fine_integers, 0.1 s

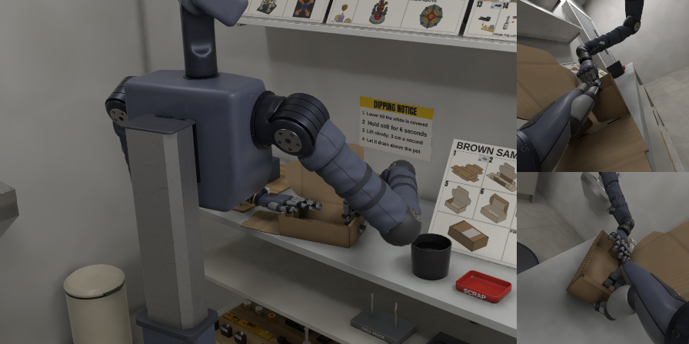R 478 -172 37, 3 14 -99, 0 99 14, 6, tips 14 30 125, 16 56 123, 6 46 61, -10 43 56, -22 41 51. L 463 14 0, -10 -58 -81, -9 81 -57, 29, tips 51 -105 75, 26 -143 96, 4 -153 102, -18 -145 97, -40 -122 86. Base. Camera -1135 -872 878, 79 50 -36, 51 -86 -4
47806,-17205,3719,-16,31016,2118,609,1447,2985,12477,1638,5559,12338,638,4628,6060,-983,4283,5581,-2223,4145,5074,46286,1435,-21,827,-28772,9192,2859,5148,-10468,7489,2648,-14306,9637,403,-15348,10176,-1787,-14512,9736,-4012,-12229,8594,0,0,0

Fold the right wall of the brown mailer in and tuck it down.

47753,-17123,3160,6,31098,2252,0,1597,4253,12190,1658,5368,12280,664,4522,6276,-991,4297,5565,-2126,4145,5099,46346,1501,-428,883,-28622,9167,2923,5127,-10409,7519,2656,-14351,9598,406,-15360,10161,-1757,-14524,9699,-4078,-12173,8615,-2,0,4
